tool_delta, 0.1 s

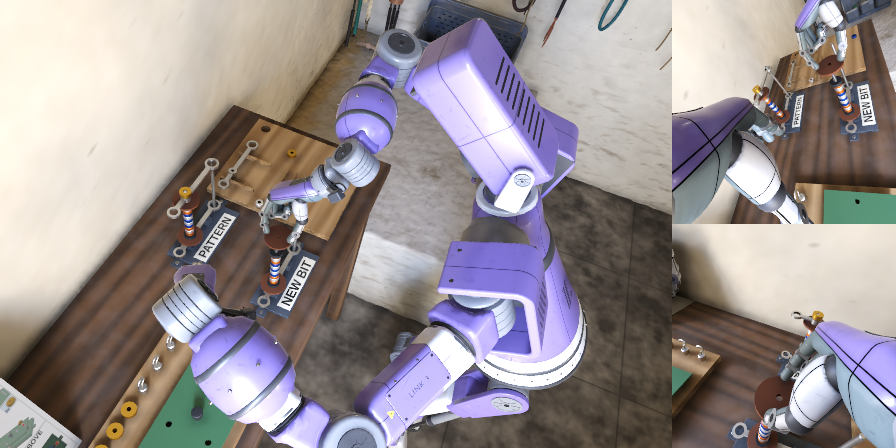R 8 934 694, -14 93 -35, -93 0 37, 24, tips 15 20 124, 15 73 125, 6 45 63, -11 43 56. L -107 889 484, 0 100 0, 15 0 -99, 96, tips 15 12 123, 21 -106 124, 4 -106 125, -13 -107 122. Base. Camera 1156, 10 78 61, 99 -13 0

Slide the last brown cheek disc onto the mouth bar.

R504500504500500500485t500505499i500495499m500500502r501499501 L501500501500500500500 B500500500
